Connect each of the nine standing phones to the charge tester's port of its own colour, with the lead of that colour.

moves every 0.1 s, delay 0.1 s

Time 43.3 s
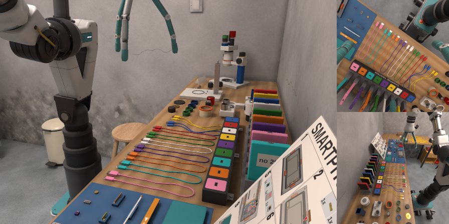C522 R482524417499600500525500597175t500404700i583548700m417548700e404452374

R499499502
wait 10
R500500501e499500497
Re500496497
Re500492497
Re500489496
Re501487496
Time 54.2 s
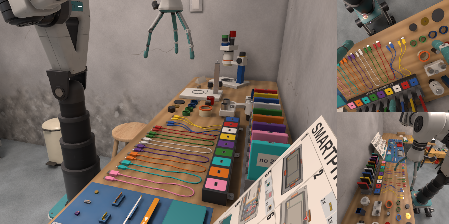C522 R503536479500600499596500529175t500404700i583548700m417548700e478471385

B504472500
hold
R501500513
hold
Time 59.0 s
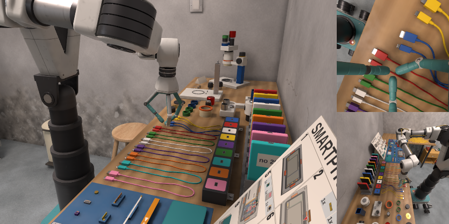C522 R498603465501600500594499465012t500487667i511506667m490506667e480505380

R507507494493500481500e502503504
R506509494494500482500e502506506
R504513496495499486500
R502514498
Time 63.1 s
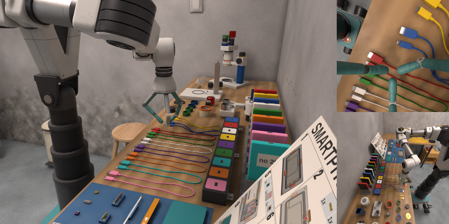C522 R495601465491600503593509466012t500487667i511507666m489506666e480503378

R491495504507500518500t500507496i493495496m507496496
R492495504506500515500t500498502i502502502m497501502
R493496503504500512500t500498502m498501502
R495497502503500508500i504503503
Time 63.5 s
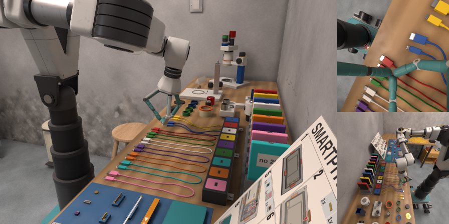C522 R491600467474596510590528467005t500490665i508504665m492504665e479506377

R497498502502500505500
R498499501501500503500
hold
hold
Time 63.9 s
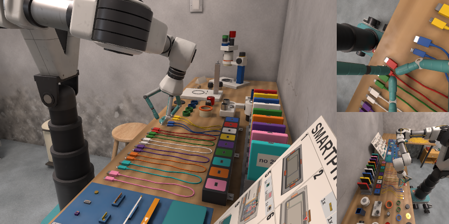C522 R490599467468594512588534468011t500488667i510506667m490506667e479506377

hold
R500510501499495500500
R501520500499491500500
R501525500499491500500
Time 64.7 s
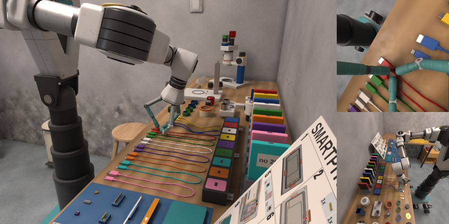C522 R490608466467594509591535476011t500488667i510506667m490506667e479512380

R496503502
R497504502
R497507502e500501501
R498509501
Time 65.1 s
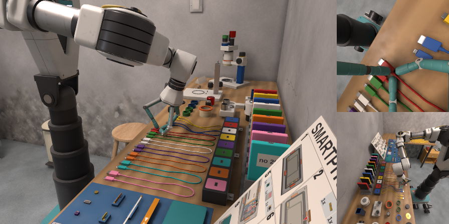C522 R490609467467594509591534476011t500488666i510506667m490506667e479512380

R498511501t500499502m499500501
R498512501t500499503i501500501
Rt500499504i501500502m499501502
Ri501501502
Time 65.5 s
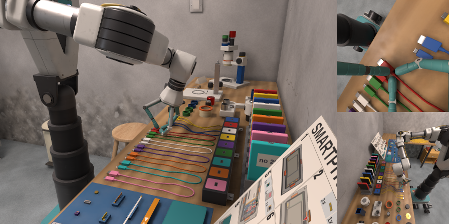C522 R490609467467594509591534477011t500488665i510506666m490505666e480512381

Rt500499505i501501503m499502503
hold
Rt500499506i502501503
Rt500502503i497498501m504499501
Ri496498501
Rt500503502
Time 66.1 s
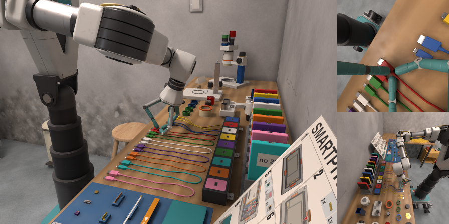C522 R490609467467594509591534477009t500488665i509505667m491505667e480512381

Ri496498501m500501501
Ri496498500
Rt500499502
Rt500499501i499499499m502500499
Rt500502500i496497498m505498498
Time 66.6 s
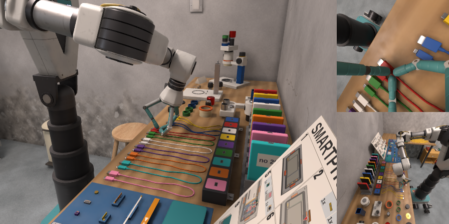C522 R490610467467594509591534477007t500487664i506503666m491503666e480512381

Rt500503500i495498498m506498498
hold
R497507501
R497502501
R497500501
R497499501
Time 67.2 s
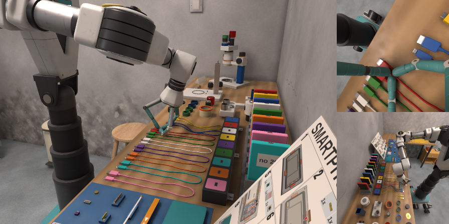C522 R490609467467594508591534476005t500489664i506503666m491503666e480512381

R497498501
R497495501i495497497
R498490501t500501501m506498497
R499486501
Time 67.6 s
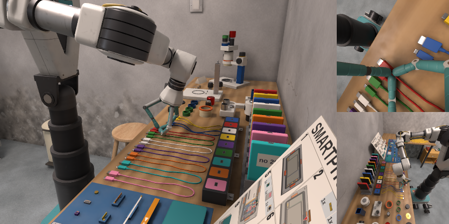C522 R489609467467594508591534476004t500490664i506502667m492503667e480511380

R499482501t500502500i494498497m506499497
R500480501i493498497
R500478501
R499477501m507498498
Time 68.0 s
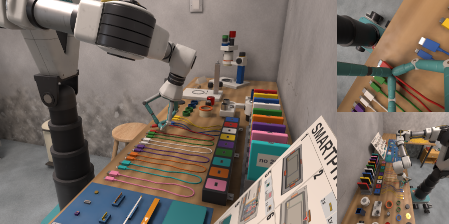C522 R489603467467594509591534476002t500492665i506502667m492502667e480508379

R499480501
Rt500501500m507498497
hold
R499498501i492498496
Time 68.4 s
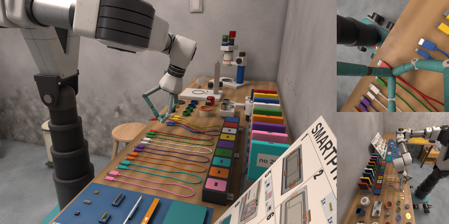C522 R489597467467594509591534476002t500492665i506502668m492502667e480505379

Rt500502500
hold
R501498501499500499500t500503499i491497495m508497496
R509491500499500495500t500506497i487494492m512495493
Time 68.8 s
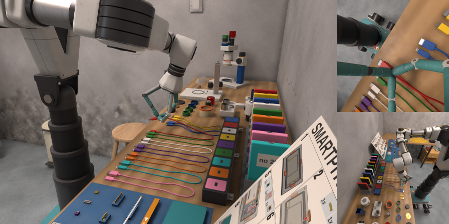C522 R489597467467594509591534476002t500492665i506502668m492502667e480505379

R520484499497500490500m513495493
R532476498496501484500t500505497i486494492e502475499
R540472497495502480500t500505498e503471502
R544473497495502478500e502472501
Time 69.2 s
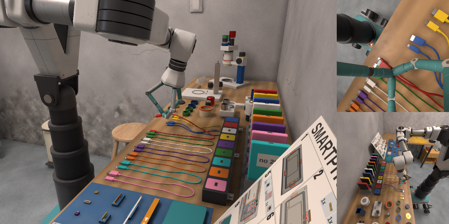C522 R500590465482598505595519474000t500494664i506501668m493501667e480498379

R543477497495501477500
R542483497494501477500m514495492
R541487496494501476500
R541490497494502476500
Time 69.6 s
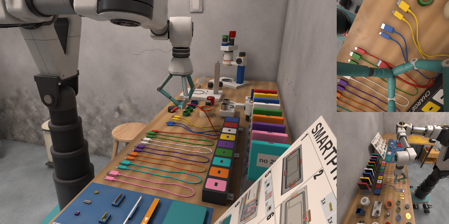C522 R517584463509600498596491472000t500495664i506501668m493501668e481491380

R540492497494502476500
R540493497495502476500e503497507
R540494497495501476500
R540496497494501476500
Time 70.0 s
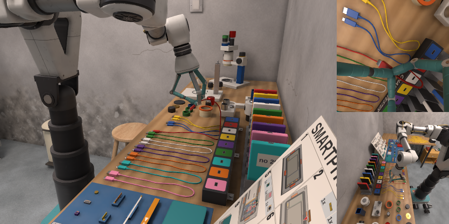C522 R531582462533594492590467472000t500495664i506501668m493501668e482490383

R540498497494501476500
R541501497494501476500
R542504496495501477500e505516513
R539508497495501479500e505518514
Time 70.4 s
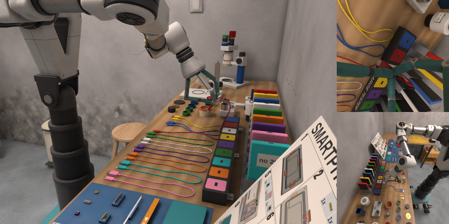C522 R547581460557581486577441474000t500495664i506501668m493501668e484494387

R534510497496501481500e504517512
R526512498497501485500
R518513499498501489500
R510511500
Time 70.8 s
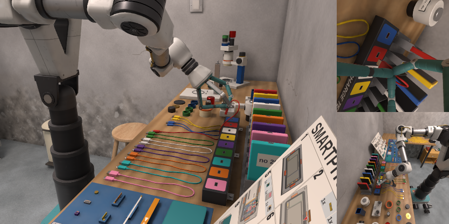C522 R559584458572567481563426476000t500495664i506501668m493501668e485500391

R504509501499500497500
hold
hold
R499500501
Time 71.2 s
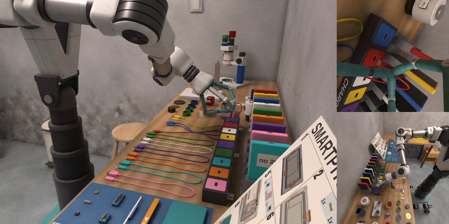C522 R561587458574564480560423476000t500495664i506501668m493501668e486502392

hold
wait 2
R500504500498500501500
R501509500497500501500
R502510500497500501500
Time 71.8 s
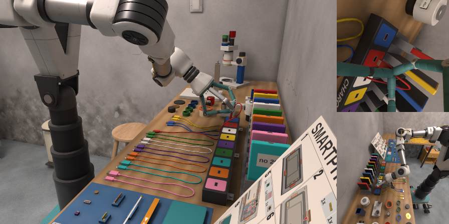C522 R561587458574564480560423477000t500495664i506501668m493501668e486503393

R502507499498500501500
R502504499
R502502498
hold
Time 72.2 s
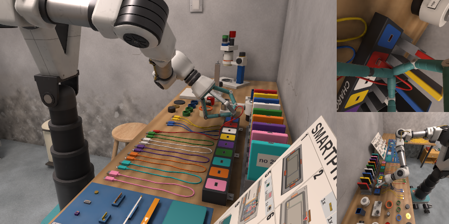C522 R562590457573564478561424479000t500495664i506501668m493501668e486504394

R500501500
R497501502
R495501503
R494501503e501500503
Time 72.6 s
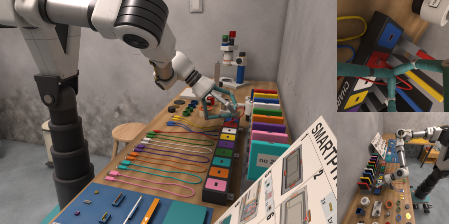C522 R562591457573564478561424479000t500495664i506501668m493502668e486505394

R494501503
R495501503i485494491
hold
hold
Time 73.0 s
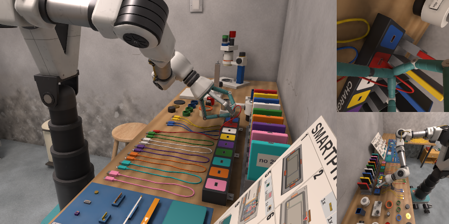C522 R561591457573564478561424479000t500495664i506501668m493502668e486504394

hold
R499501501
hold
hold
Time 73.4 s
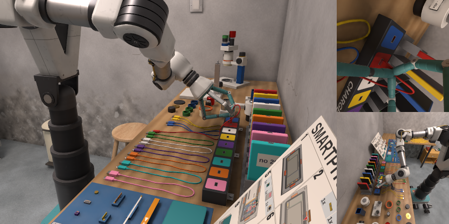C522 R561591457573564478561424479000t500495664i506501668m493502668e486504394

hold
R499504501t500506496i483492489m516493490
R499506501t500512492i477489484m522490485
R499509501i476488483m523489484
R499510501t500512492
R499511501
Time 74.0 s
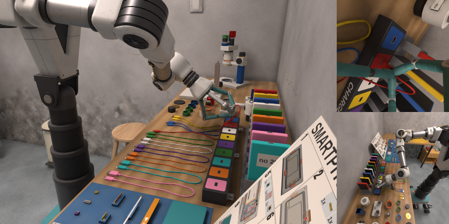C522 R561592458574564478561423479000t500497663i506502668m493503667e486505394

R498513501
R498514500
R498512501t500510494
R498513501
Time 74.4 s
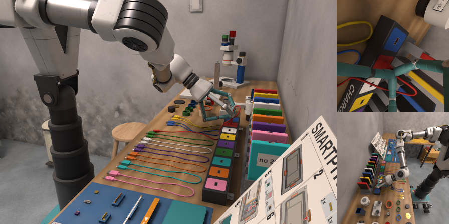C522 R561593457574564478560423479000t500498662i506504668m493504667e486507395

R499512501
hold
hold
hold
hold
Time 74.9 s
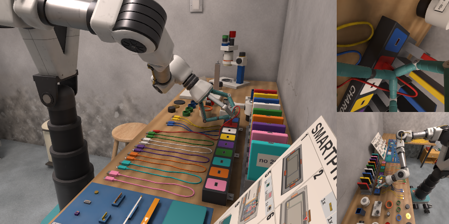C522 R561593457574564479560423479000t500499661i506504667m493505667e486507395

hold
R499505501e501498502
R499499501t500506497i480487487m519488488
R499498501t500498501i492494494m508495494
Rt500490505i503501499m498501499
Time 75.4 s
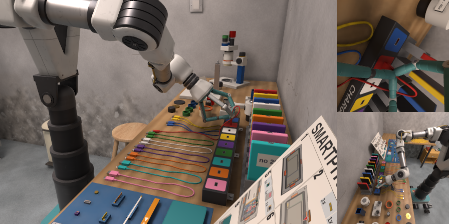C522 R561593457573565478561424479000t500497663i506503668m493503667e486506395

Rt500489505i506504500m495504500
Ri507505500m495505501
Rm496504501
Ri501501500m499501500
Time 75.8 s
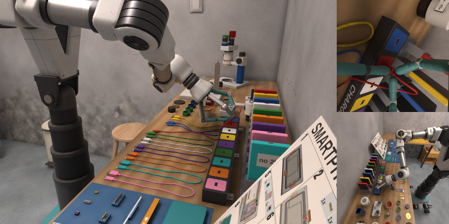C522 R561593458573565478561424479015t500487667i512507667m488507667e486506395

R494494502t500498500i501501500m498500500
R486485505500500501500
R479477507502500506500m499500500
R475472508504500512500e498475487
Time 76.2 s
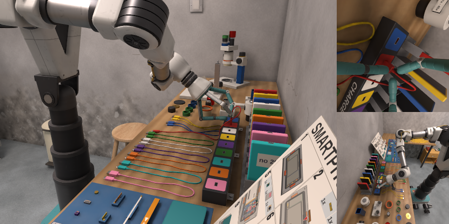C522 R557590458572566479563425478018t500485667i513508667m487507667e486504393

R474474507505500517500e497472485
R472480505506500521500e496474485
R471486504506499522500t500501500i499499500m501500500e495480485
R470490503506499522500t500506497i494496497m507496497e494484484
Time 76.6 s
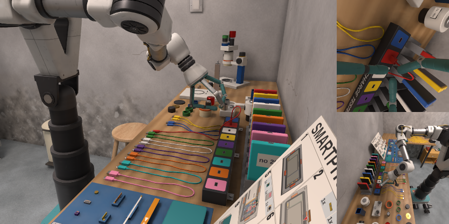C522 R547583460556581484577442474018t500485667i513508667m487508667e485495388

R469494502506499522500t500502500i498499500m502499500e494487485
R469496502506499522500t500504497i495497497m505497497
R468498502506499522500t500499502i501501502m498501502
R466499502506499522500
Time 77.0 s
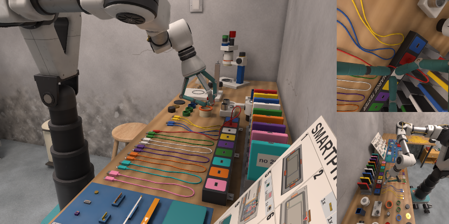C522 R535583461533594491590465472008t500489665i509505665m492505665e483491384

R464501501506499522500
R462503501506499522500
R461506501506499522500
R458510501506499522500e496509492
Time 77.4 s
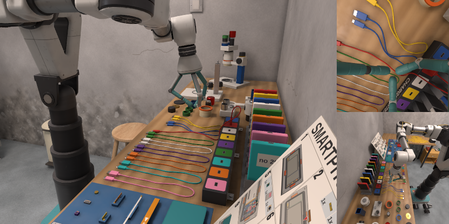C522 R519585462505600499596495472012t500488668i510506668m489506668e481492380

R455514501506499522500
R452517501506499522500
R452520501505499521500
R456520501505499519500
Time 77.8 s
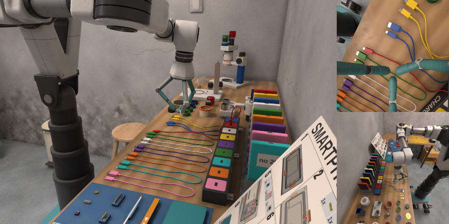C522 R503590462483598505595518473012t500488668i510506668m489506668e479497376

R464519501504499515500
R474518501503499511500
R483515501501500507500
R490511502500500504500
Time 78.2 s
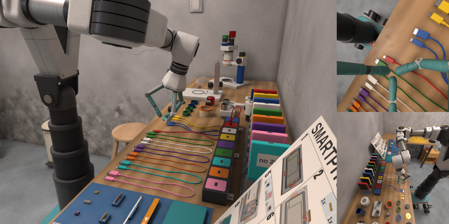C522 R492596462469594509591533475012t500488668i510506668m489506668e478504375

R495506502500500502500
R497503501
hold
hold
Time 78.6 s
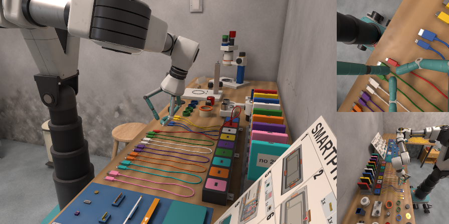C522 R491598462467594509590534475012t500488668i510506668m489506668e478505375

hold
R499509504500493500500
R500519506500488499500e507508515
R500525506500488499500
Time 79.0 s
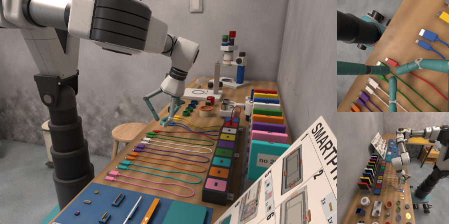C522 R490601463466594507592535481012t500488668i510506668m489506668e479507377

R500522504
R498515502500497500500
R497509501
R496504502
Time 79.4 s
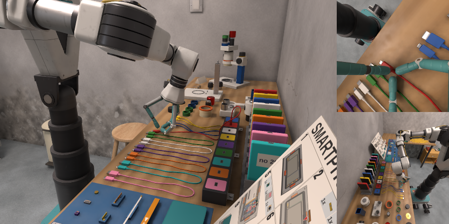C522 R490608463466594505593534487012t500488668i510506668m489506668e480510380

R496503502
R497504502
R498506501
R499508501
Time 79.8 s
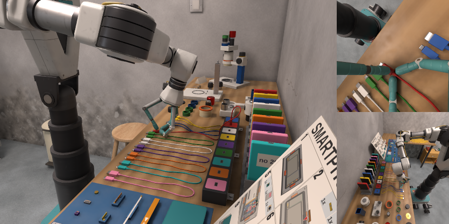C522 R490609464466594505593534487011t500488668i510506668m489506668e480511380

R499508501
R499508501
hold
Ri501501501
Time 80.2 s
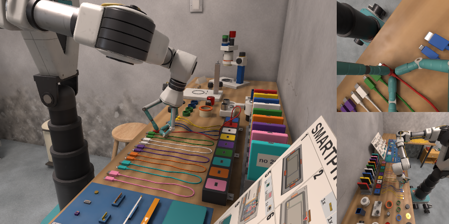C522 R490609464467594505593534487012t500487666i510505666m489505666e479511380

hold
Ri501502502m500502502
Rt500501502
Rt500504501i497499501m504499501
Ri496499501
hold
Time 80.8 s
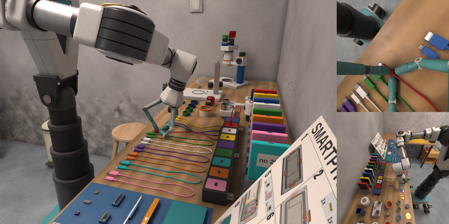C522 R490609464467594505593534487009t500487667i507504667m490505667e480511380

Ri496498501m500501501
Ri496498501
Rt500501501i500500501
Rt500501500i498499499m504499499
Rt500503499i495497497m507498498
R498505500m507498498
